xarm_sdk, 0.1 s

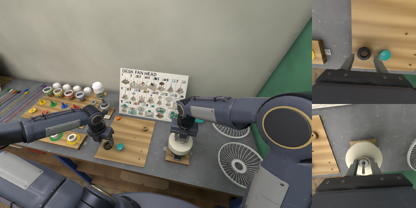R 411 -35 127, -1 0 -100, -2 -100 0, 37. L 359 350 52, 0 0 -100, -1 -100 0, 60. Base. Camera 52 18 712, 69 14 -71, 19 -98 0
right.set_servo_cartesian([410.6, -34.9, 126.9, 179.9, 0.3, -1.0])
right.set_gripper_position(285)
left.set_servo_cartesian([359.4, 349.5, 52.5, 179.8, 0.2, -0.8])
left.set_gripper_position(461)
base.move(0.0, 0.0, 0.0)

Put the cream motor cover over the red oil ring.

right.set_servo_cartesian([411.1, -34.1, 122.7, 180.0, 0.2, -1.1])
right.set_gripper_position(4)
left.set_servo_cartesian([359.2, 349.4, 52.6, 179.8, 0.1, -0.7])
base.move(0.1, 0.0, 0.0)
